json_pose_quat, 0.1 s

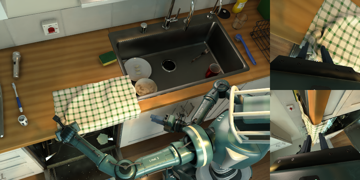R 297 278 936, 66 68 -31, -21 -23 -95, 27. L 379 730 929, 49 5 -87, 20 -98 6, 42. Camera -150 671 2241, 43 -24 -87, -33 -94 9
{"right": {"position": [0.297, 0.278, 0.936], "rotation": [0.544, -0.752, 0.301, -0.220], "gripper": 0.027}, "left": {"position": [0.379, 0.730, 0.929], "rotation": [0.001, 0.961, 0.106, 0.256], "gripper": 0.042}}

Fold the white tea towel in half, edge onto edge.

{"right": {"rotation": [0.543, -0.752, 0.302, -0.221]}, "left": {"position": [0.377, 0.735, 0.928], "rotation": [0.007, 0.960, 0.112, 0.256], "gripper": 0.043}}
